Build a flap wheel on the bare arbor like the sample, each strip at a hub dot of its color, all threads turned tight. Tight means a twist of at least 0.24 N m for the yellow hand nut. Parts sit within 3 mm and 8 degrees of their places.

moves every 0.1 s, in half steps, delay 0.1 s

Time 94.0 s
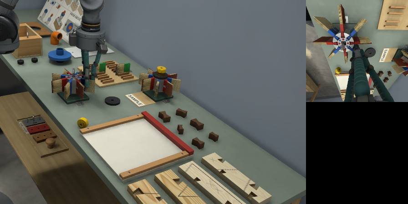C528 R460654563500600500517500599015e419539552

R500502500
hold
R500496500
R500478500
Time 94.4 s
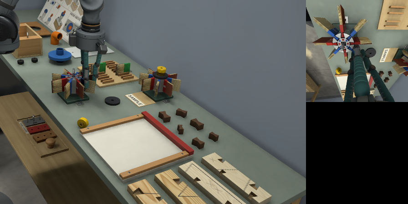C528 R460654563500600500518500598025e419539552

R502452500
R512424500500502500500
R530408500500504500540
R564428500500510500540
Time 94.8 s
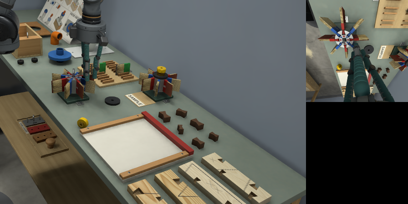C528 R461645563500600500519500598025e414536551

R595466500500516502540
R599522499500518502540
R582568497500518500539
R546596498500518498500
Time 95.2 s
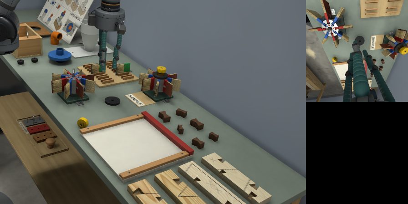C528 R477637563499600500528500596046e424541551

R516604500500516498500
R502588500500514498500
R500562500500510498500
R500532500
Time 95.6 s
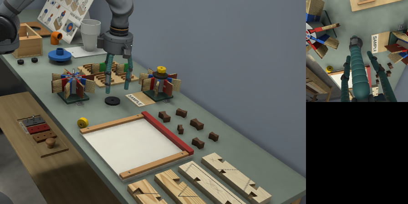C528 R483655563499600500538501593076e436549553

R500510500502502498500
R500500500
hold
R500502500
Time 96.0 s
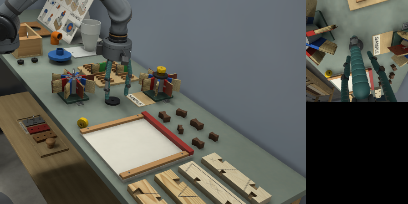C528 R483661563500600500541500591076e437550553

R500508500
R498516500
R498526500
R500532500
